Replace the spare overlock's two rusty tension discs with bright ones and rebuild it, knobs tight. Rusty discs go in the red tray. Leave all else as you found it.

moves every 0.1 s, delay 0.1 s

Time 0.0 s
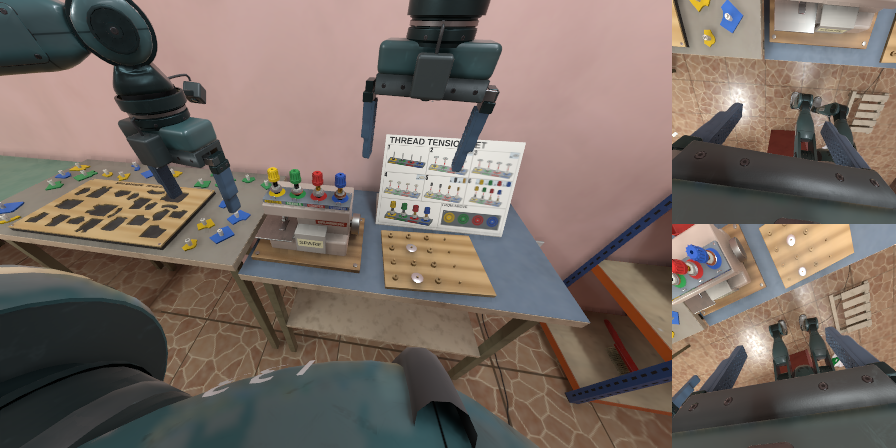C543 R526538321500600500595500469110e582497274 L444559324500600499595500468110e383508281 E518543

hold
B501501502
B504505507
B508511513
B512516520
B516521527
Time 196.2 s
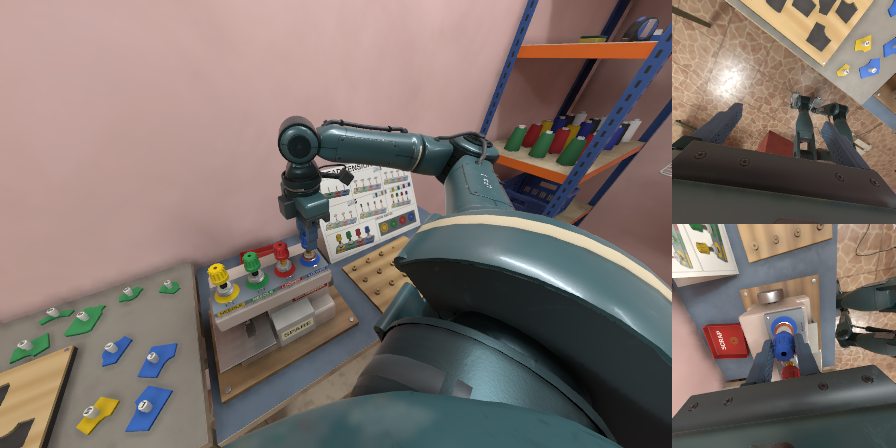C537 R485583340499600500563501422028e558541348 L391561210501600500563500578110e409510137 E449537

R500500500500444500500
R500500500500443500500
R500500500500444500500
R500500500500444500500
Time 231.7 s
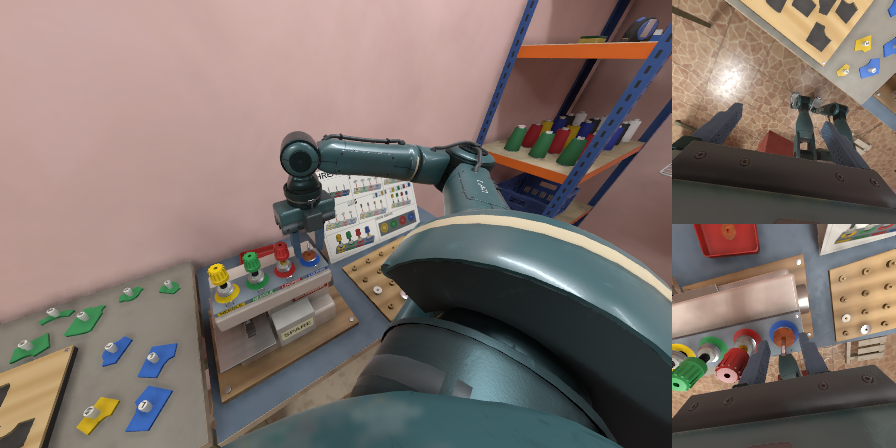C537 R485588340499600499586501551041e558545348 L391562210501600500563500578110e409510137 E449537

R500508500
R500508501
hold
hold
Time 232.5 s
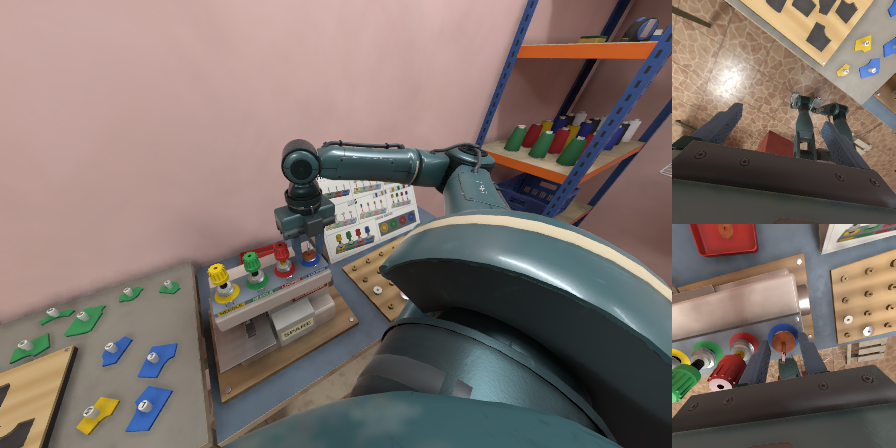C537 R485592340500600499586501551032e559545348 L391562210501600500563500578110e409510137 E449537

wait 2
R500500500500500500494
R500497500
R500492500
R499485500
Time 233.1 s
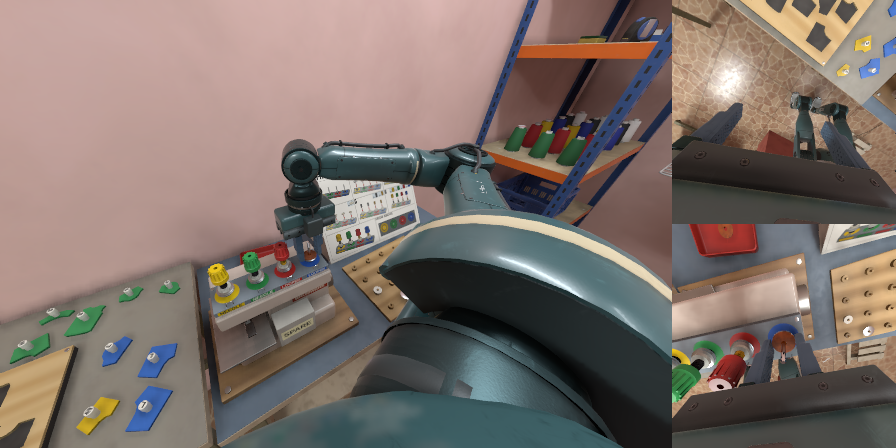C537 R485591340500600499586501551031e559545348 L391562210501600500563500578110e409510137 E449537

R500478500
R500472500
R500469500
R498472501500499500500
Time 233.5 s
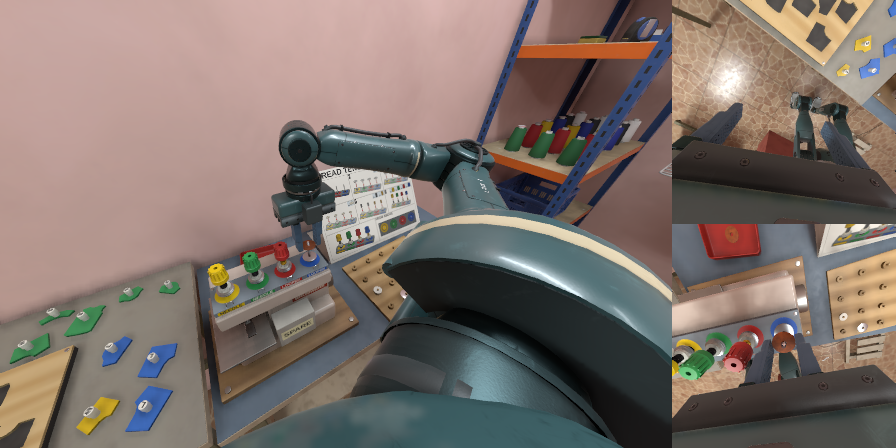C537 R485582340499600499586501551031e557544349 L391562210501600500563500578110e409510137 E449537

R496478503500497500500
R492490508500492500500e491495502
R488505513500487500500
R482518520500481500500
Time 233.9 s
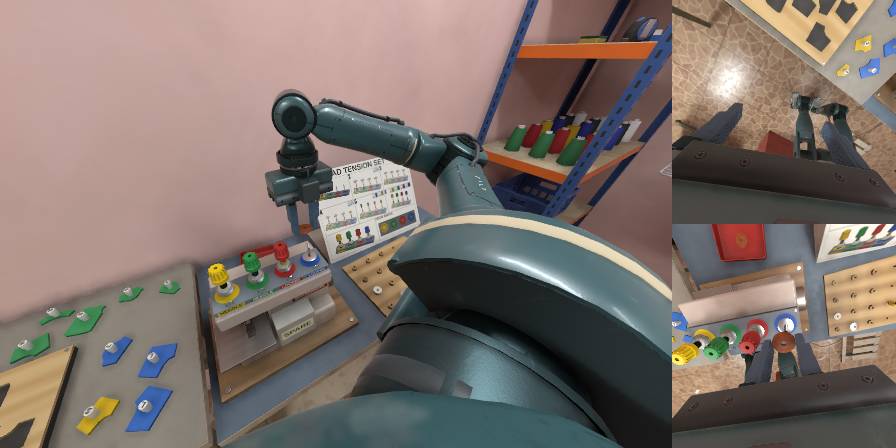C537 R482574343500600499581501558031e553541350 L391562210501600500563500578110e409510137 E449537

R476527526500476500500
R472532530500472500500
R470535531501469500500
R469535532501468501500
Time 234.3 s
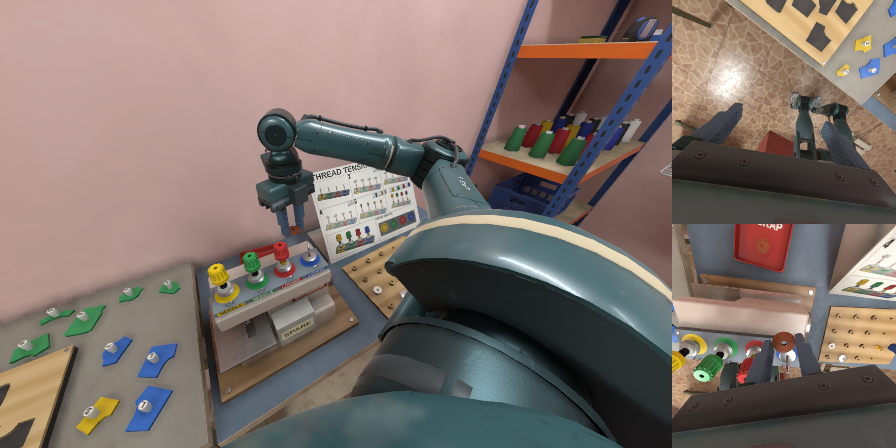C537 R472585354500600498555501583031e543546352 L391562210500600500563500578110e409510137 E449537

R469535533501469501500
R470535533501469501500e470510501
R470536533501468501500e467508500 Le498503500
R471538532501469501500
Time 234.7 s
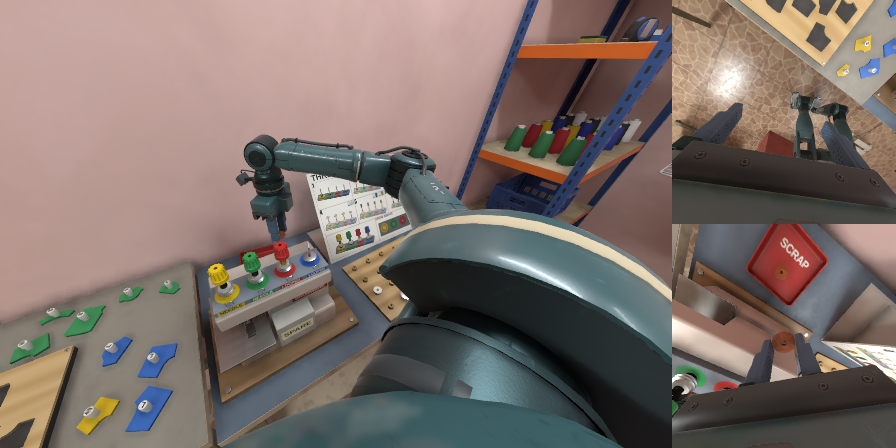C537 R459600367500600499512501599031e530551353 L391562210500600500563500578110e409510137 E449537

R472541529501472500500
R478542523501478500500
R486541515501486501500
R494533507501493501500
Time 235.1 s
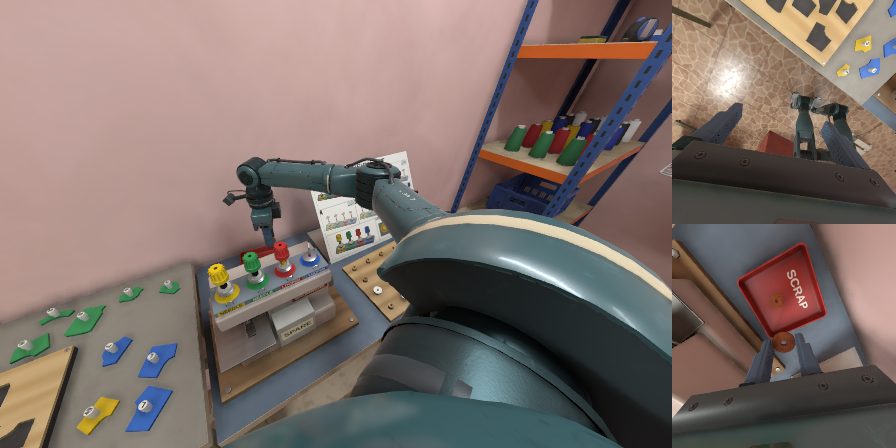C537 R450614378501600499479501598031e519555351 L391562210500600500563500578110e409511137 E449537

R498522502
R500512501
hold
hold
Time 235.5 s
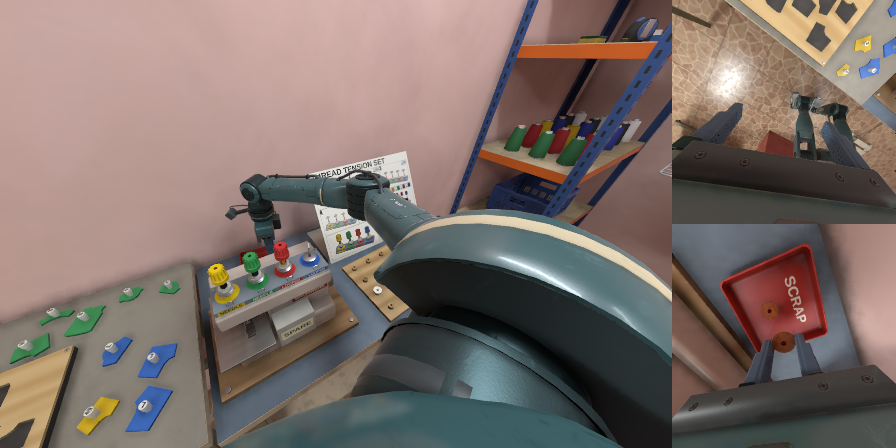C537 R448625380500600500473500596031e516560350 L391562210501600500563500578110e409511137 E449537

hold
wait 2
R500504500
R500509499
R500517499
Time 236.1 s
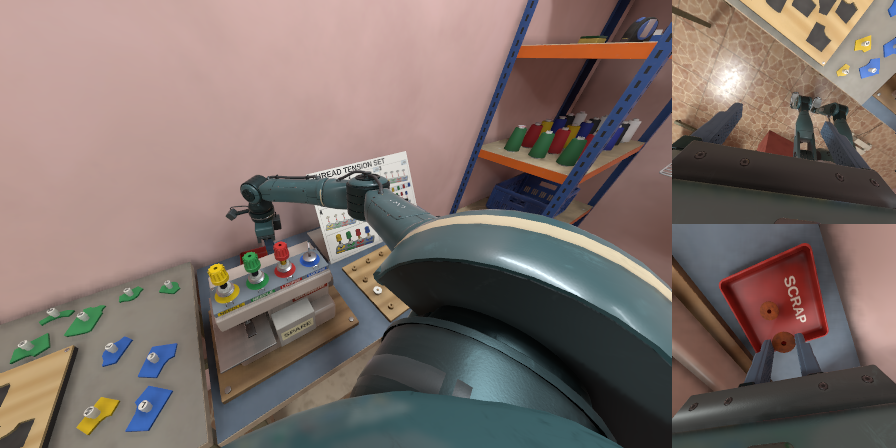C537 R448626380500600500473500596031e515560349 L391562210501600500563500578110e409511137 E449537

R500523499
R500525499
R500521500
R500515500
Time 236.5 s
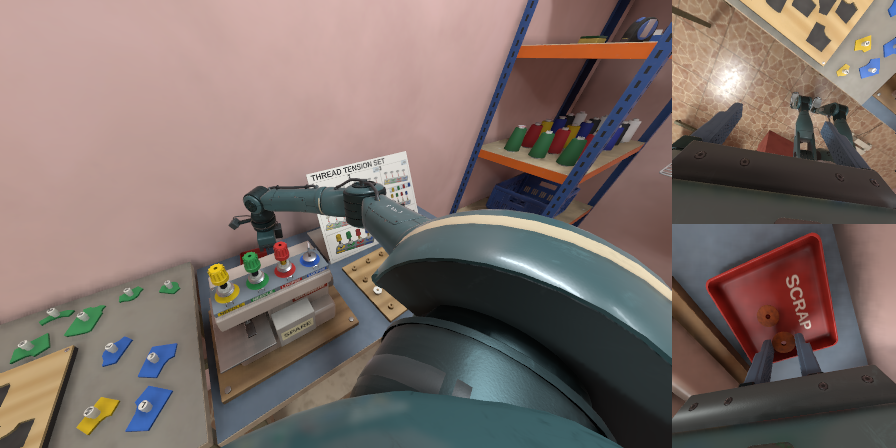C537 R448635380500600500473500596031e514565348 L391562210501600500563500578110e409511137 E449537

R500510500
R500505500
hold
hold
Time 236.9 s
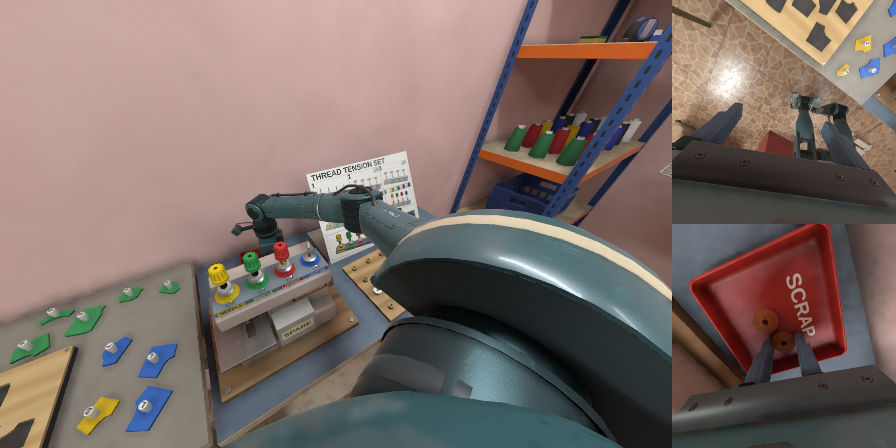C537 R448639380500600500473500596031e513566347 L391562210501600500563500578110e409511137 E449537

R500500500500500500510
hold
R500500500
hold
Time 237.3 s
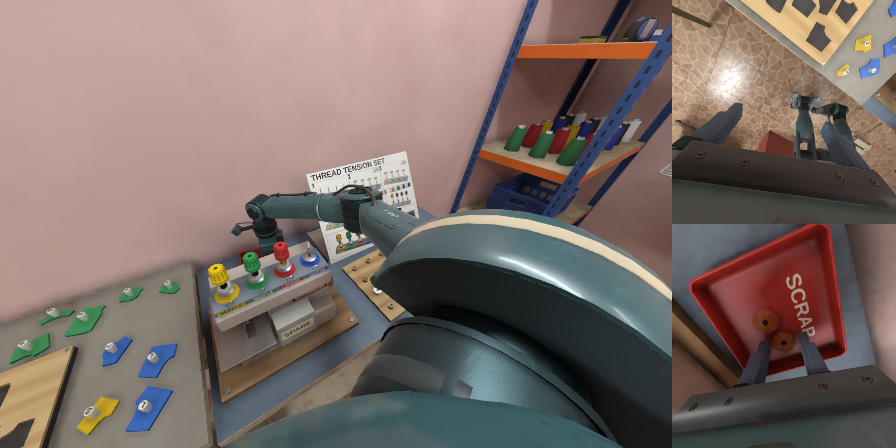C537 R448639380500600500473500596041e513566347 L391562210501600500563500578110e409511137 E449537

R500499500
R500495500
R500489500e503492503
R500480500e503488505
R501473500
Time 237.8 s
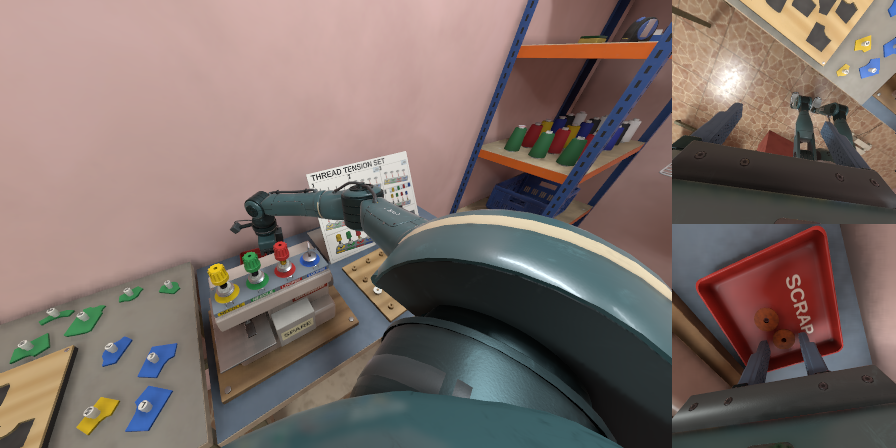C537 R448634380500600500473499596041e514563348 L391562210501600500563500578110e409511137 E449537

R502465499
R505460499500502500500
R515459495500506500500
R528461491499511500500
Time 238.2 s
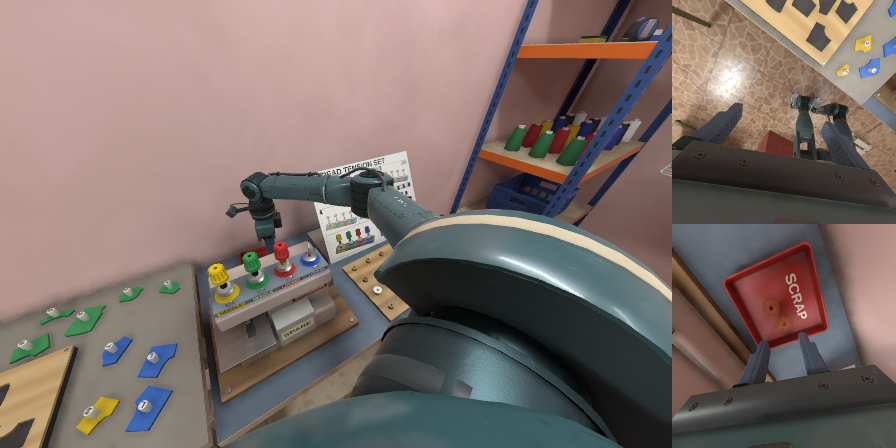C537 R450620379499600501475499597041e518558350 L391562210501600500563500578110e409511137 E449537

R538460488499514500500
R542459486499516500500e547481503
R544459485500517500500
R544462485500517499500
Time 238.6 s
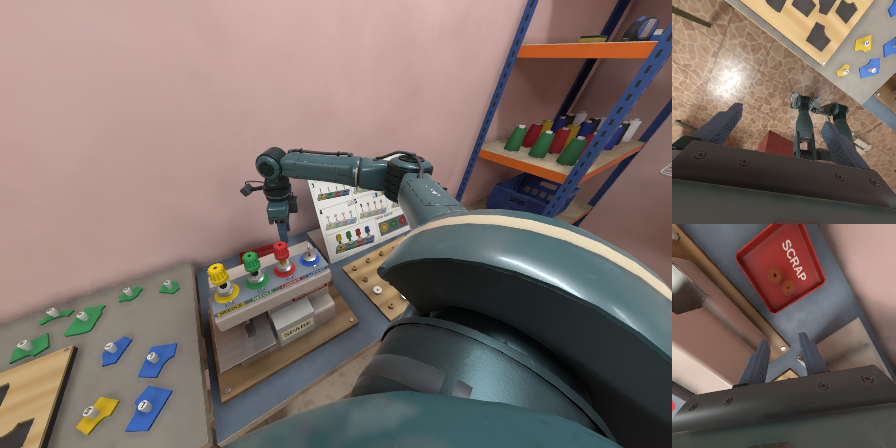C537 R468601373499600501498499600041e540549352 L391561210501600500563500578110e409510137 E449537

R545470485499517499500
R547481484499517500500
R551497483499519500500
R555511482499521500500
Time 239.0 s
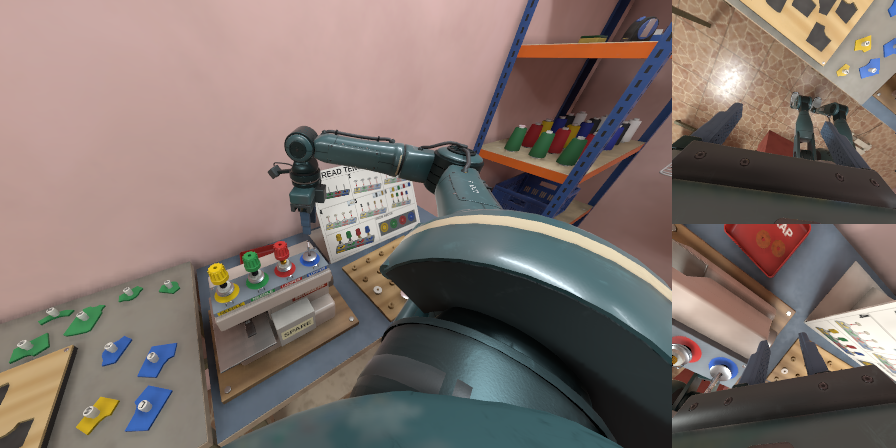C537 R485592367499600501520499598041e555546350 L391561210501600500563500578110e409510137 E449537

R556519481499521500500
R556522481499520500500
R555523481499520500500
R555523482499520499500
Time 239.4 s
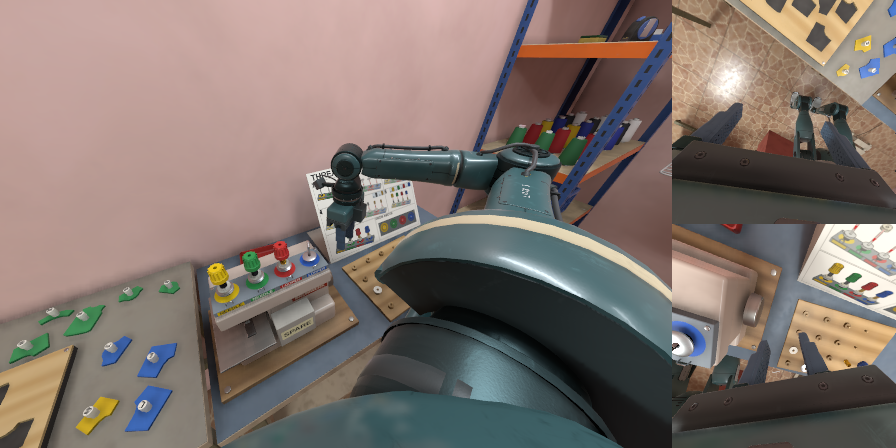C537 R511602358499600500552501585041e582541334 L391561210501600500563500578110e409510137 E449537

R555522482500520499500e537486460
R555522482500520500500e534486456
R554522481500520500500e530485455
R552523482499519499500e522485460
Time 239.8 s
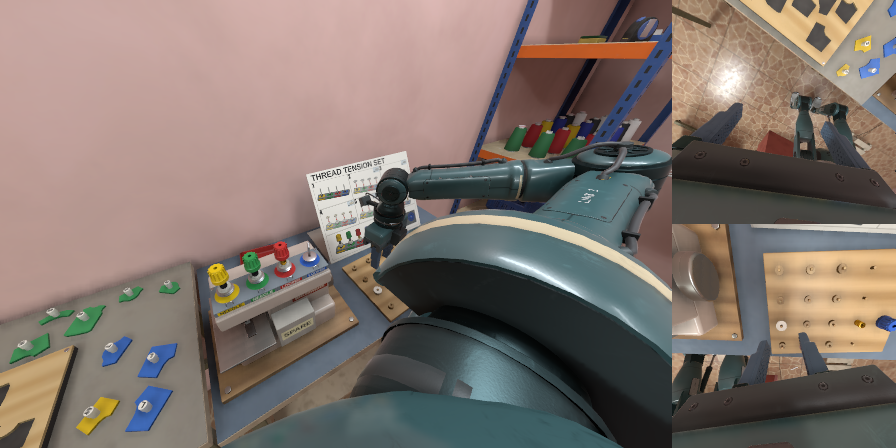C537 R531610351499600500572501569041e594536320 L391561210501600500563500578110e409510137 E449537

R542525486499516500500e515489470
R531528490500511500500e507494483
R518532495500506500500e500500499
R508534498e495505511
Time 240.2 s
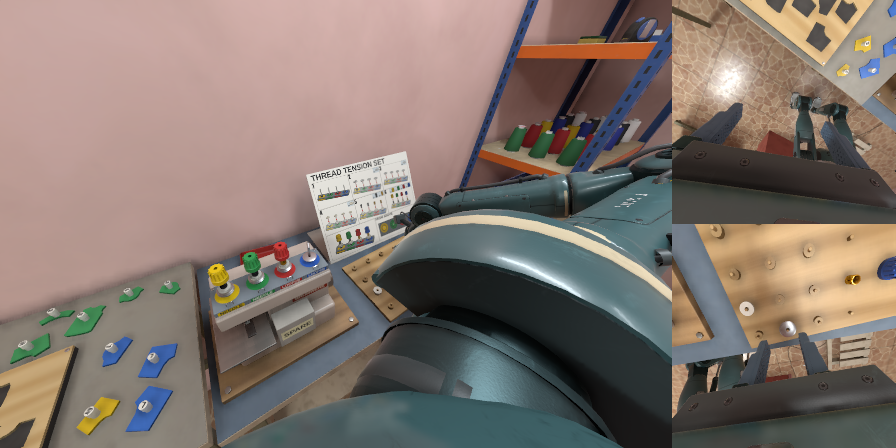C537 R548623345499600499585502552041e601531308 L391562210501600500563500578110e409511137 E449537

R501527500500501500500
R500517500
R500507500
hold
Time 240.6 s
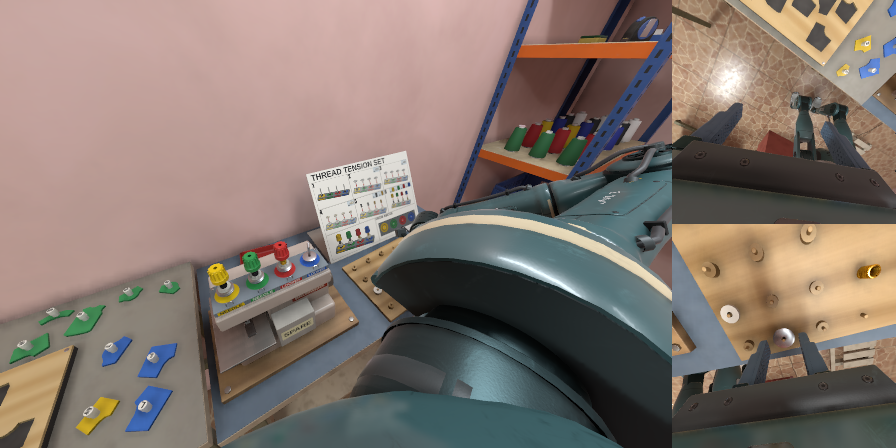C537 R548632345499600499586502551041e599533312 L391561210501600500563500578110e409511137 E449537

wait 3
R500503500
R499507500
R499509500
R500508500
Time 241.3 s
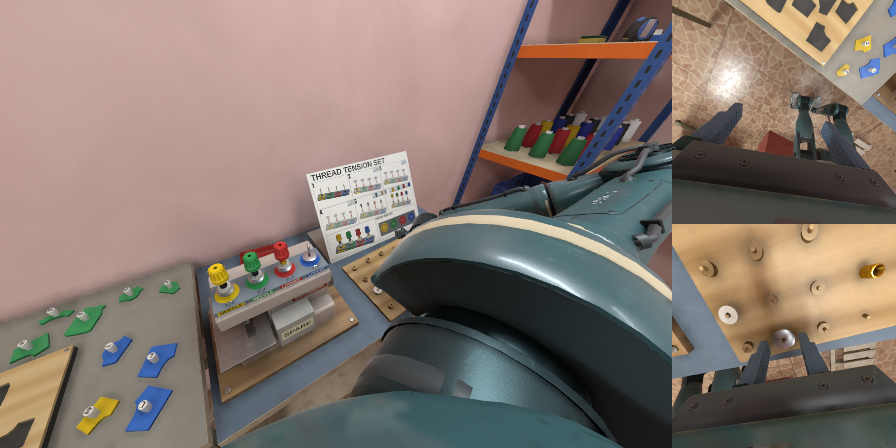C537 R548633345499600499586502551041e599534313 L391561210501600500563500578110e409511137 E449537

hold
hold
hold
R500500499500500500485
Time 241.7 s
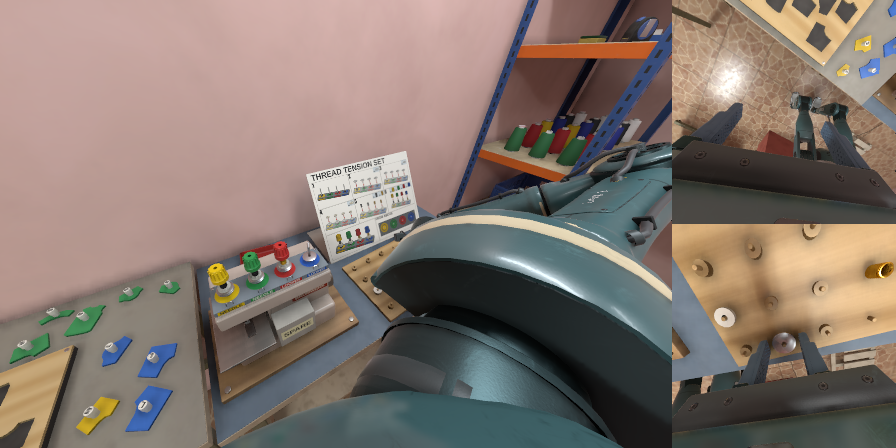C537 R548635345499600499586502551041e598534314 L391561210501600500563500578110e409511137 E449537

hold
hold
hold
R500498500
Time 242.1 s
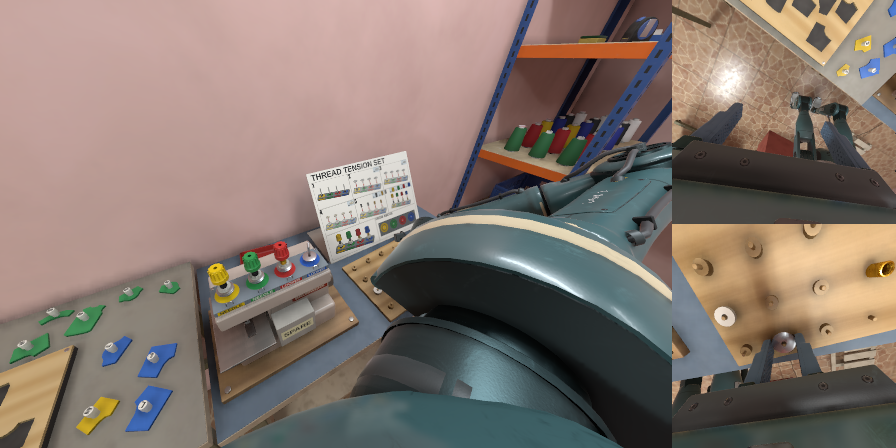C537 R548635345499600499586502551031e598534314 L391561210501600500563500578110e409511137 E449537

R500493500500500500494
R500483500
R500473500
R496464500e508496482
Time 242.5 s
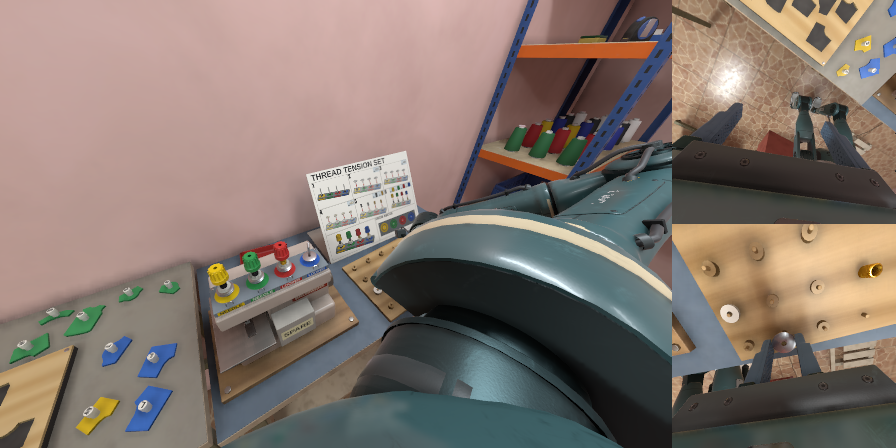C537 R548628345499600499586502551031e600532310 L391561210501600500563500578110e409511137 E449537

R490459500
R478458499
R465461497
R454464497
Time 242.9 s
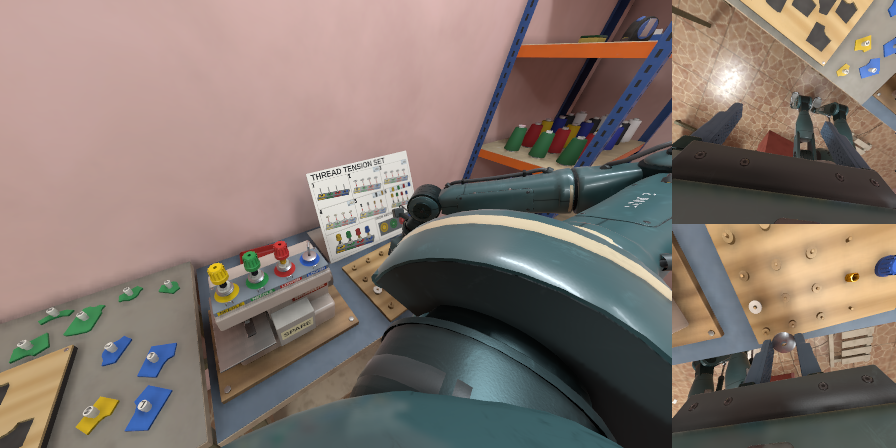C537 R540611344499600500586501551031e601531308 L391561210501600500563500578110e409510137 E449537

R450465497
R449465497
R449465496
R449464496
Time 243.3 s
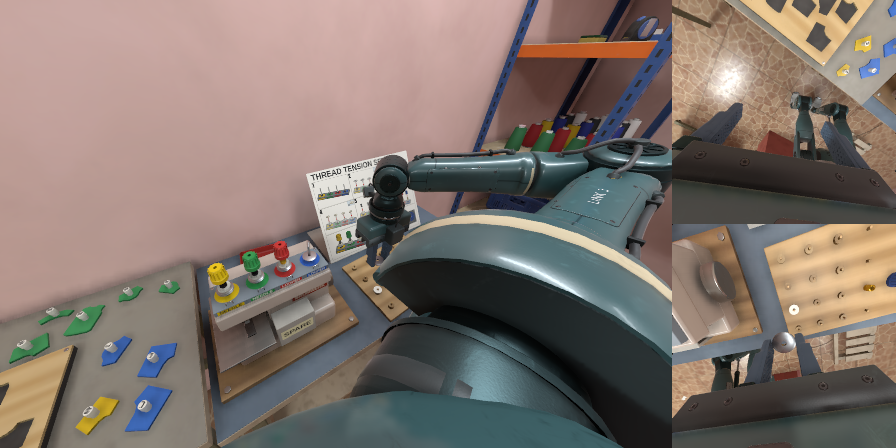C537 R519596343499600499586501552031e591536324 L391561210500600500563500578110e409510137 E449537

R450464496
R451465496
R452466496
R456470497e448505531
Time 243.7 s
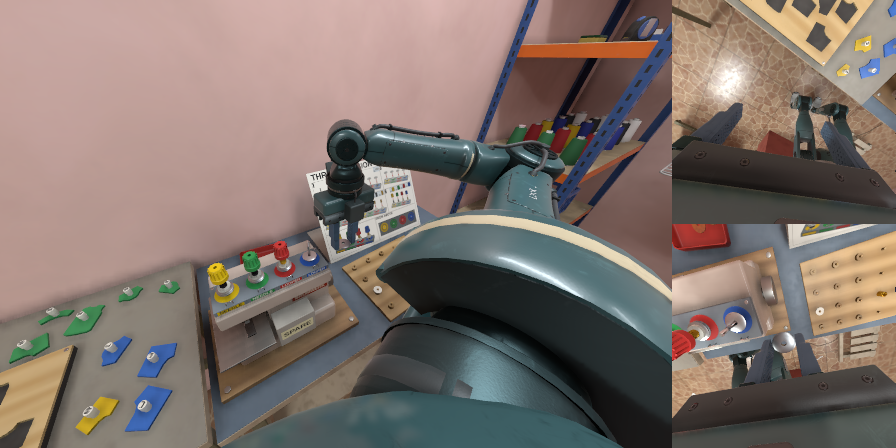C537 R499581341499600499586501552031e572543342 L391561210500600500563500578110e409510137 E449537

R462477497e455499522 Le500498500
R471488498
R480503498
R488512499
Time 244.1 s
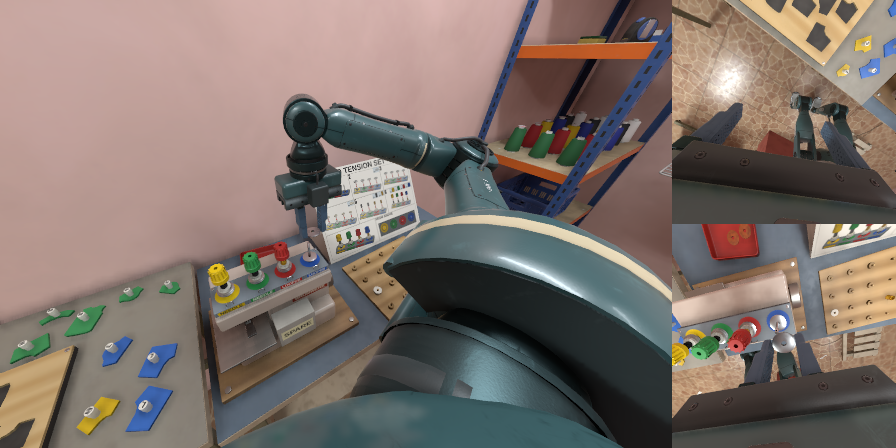C537 R486576340500600499586501552031e557543349 L391562210501600500563500578110e409510137 E449537

R495514500
R499509500
R501505500
hold
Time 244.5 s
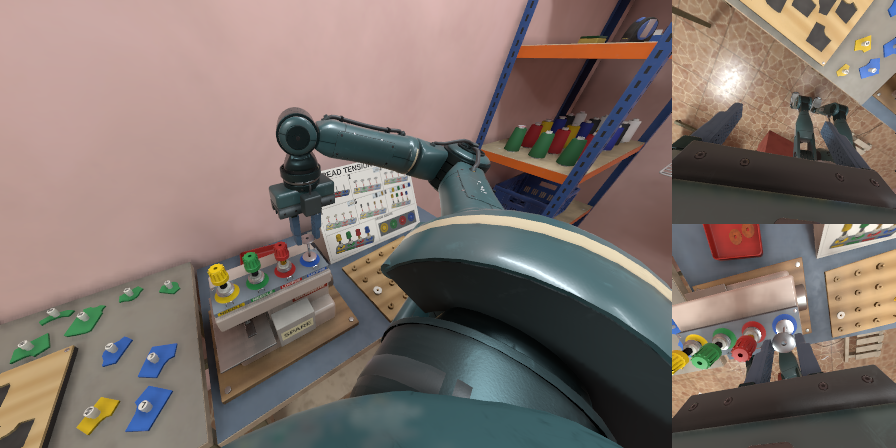C537 R485580340499600499586501552031e556544349 L391562210501600500563500578110e409510137 E449537

R500500500
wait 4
R500501500
R500502500
R500505500501500499500
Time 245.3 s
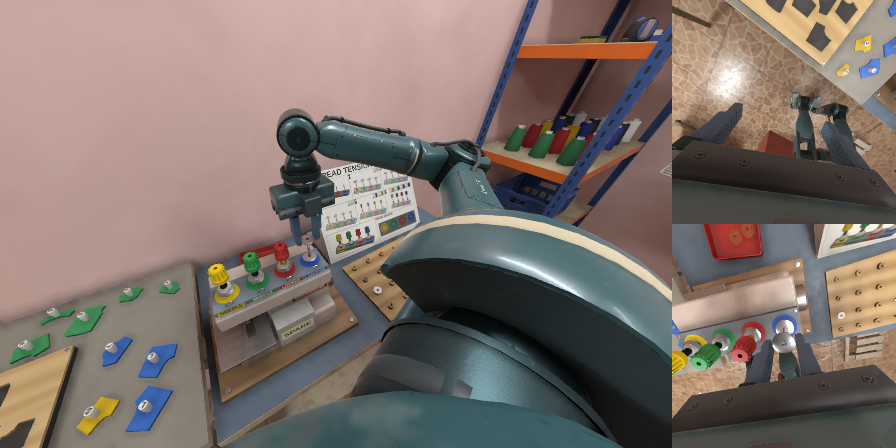C537 R485580340499600499586501552031e556545349 L391562210501600500563500578110e409510137 E449537

R500507500
R500512500500500500500
R500517500
R500520500
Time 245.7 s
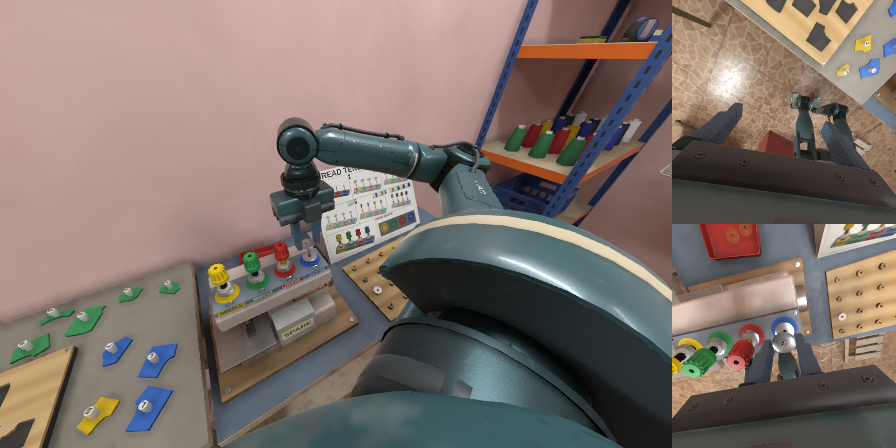C537 R485585340500600500586500552031e557546349 L391562210501600500563500578110e409510137 E449537

R500519500
R500514500
R500509500
hold
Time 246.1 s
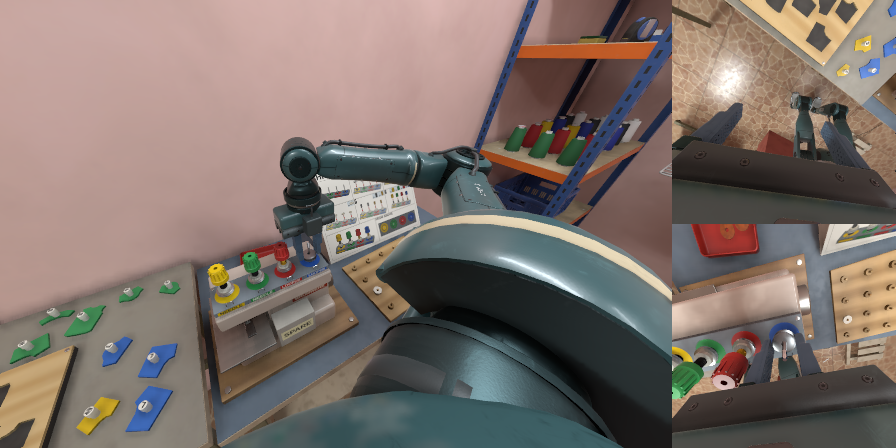C537 R485591340500600500586500552031e558547348 L391562210501600500563500578110e409510137 E449537

R500501500
hold
hold
R500500500499500500510
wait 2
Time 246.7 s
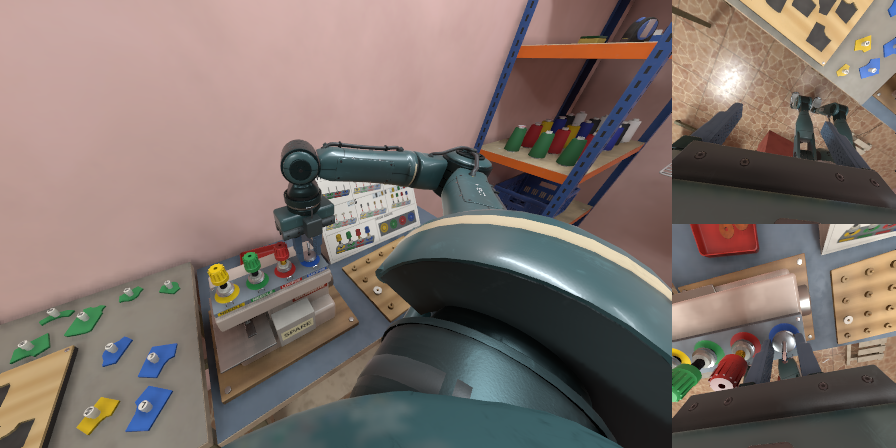C537 R485592340500600499586501552037e558547348 L391562210501600500563500578110e409510137 E449537

hold
R500497500
R500492500
R500485500
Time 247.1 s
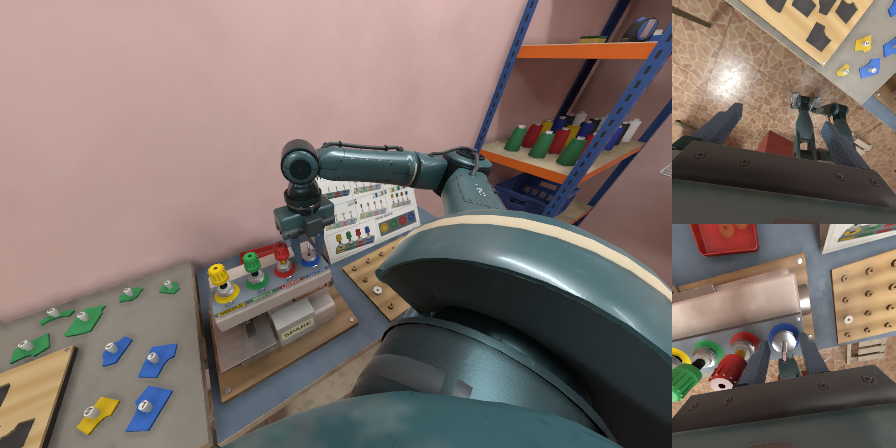C537 R485591340500600499586501552041e558547348 L391562210501600500563500578110e409510137 E449537

R500478500
R499473500
R499470500
R501473500
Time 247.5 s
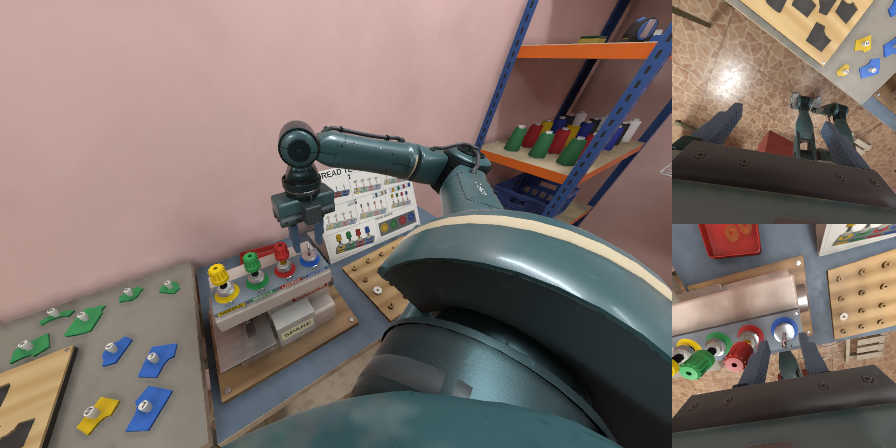C537 R484581340500600499586501552041e556545349 L391562210501600500563500578110e409510137 E449537

R504478500
R508489501500500500492
R513503503
R521518504
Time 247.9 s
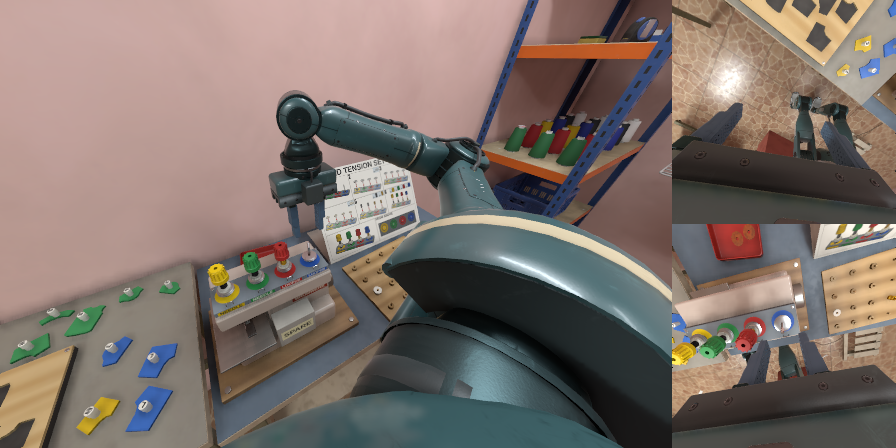C537 R487574340499600499586501552035e558544348 L391562210501600500563500578110e409510137 E449537

R528528505
R534535506
R539541507
R542544508
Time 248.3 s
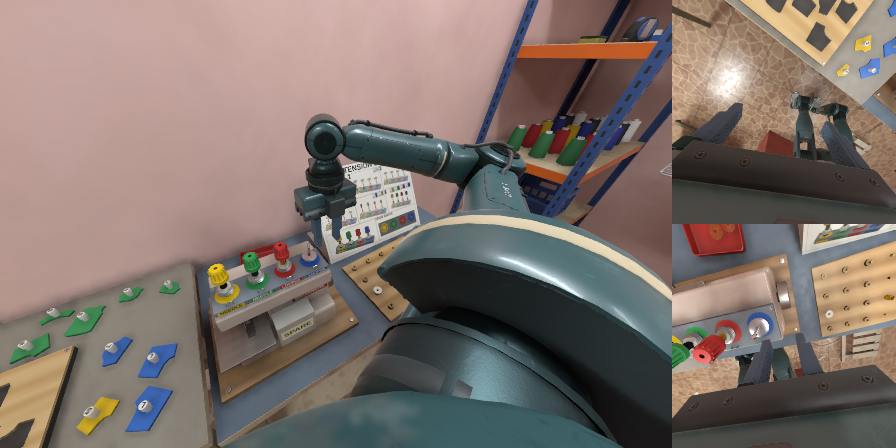C537 R499586343500600499586501552033e575542339 L391562210501600500563500578110e409510137 E449537

R542543508e539489469
R542543507e532489470
R542543507e527488472
R539544507
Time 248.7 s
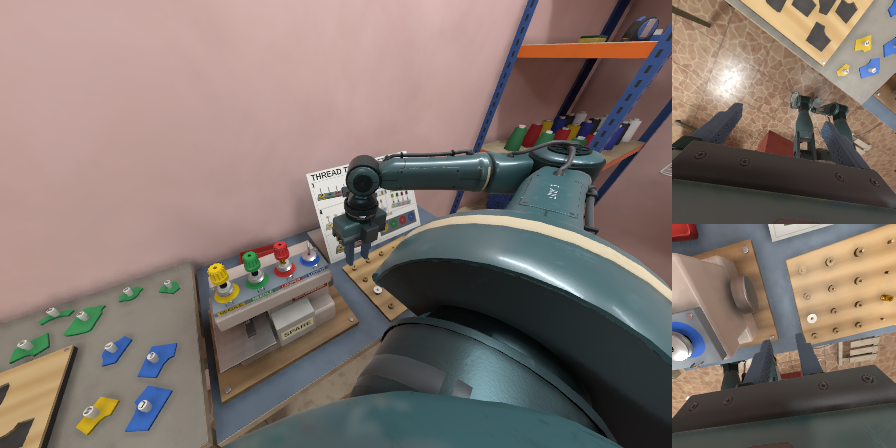C537 R517605346499600499586501552033e589537327 L391561210501600500563500578110e409510137 E449537

R533545506
R523544504
R512540502
R503531501
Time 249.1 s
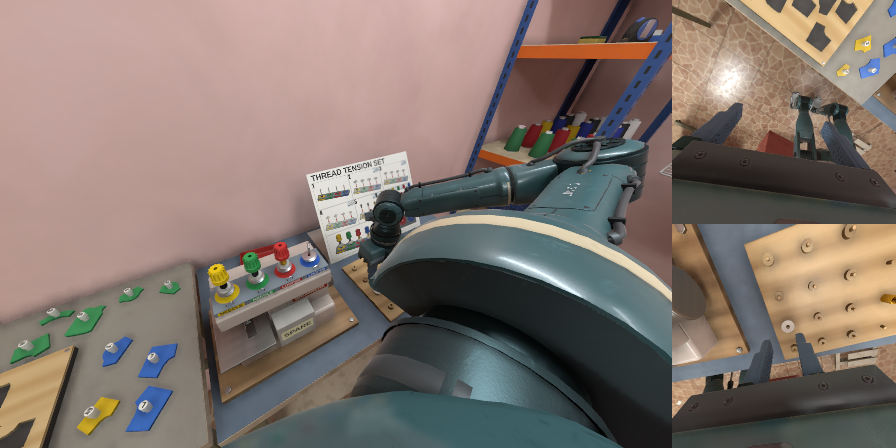C537 R529624348499600499586501551033e591535325 L391562210501600500563500578110e409510137 E449537

R500521500
R500511500
R500504500
hold
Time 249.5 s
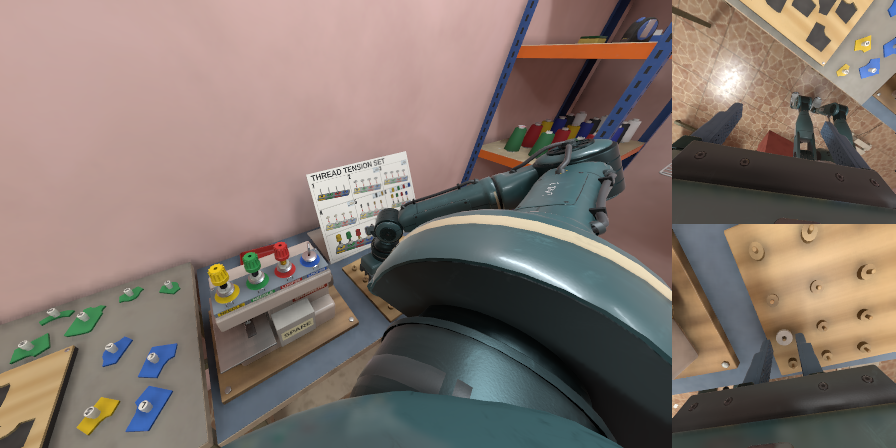C537 R529632348499600499586501551033e589537328 L391562210501600500563500578110e409510137 E449537

hold
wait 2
R500503500
R500506500
R500508500
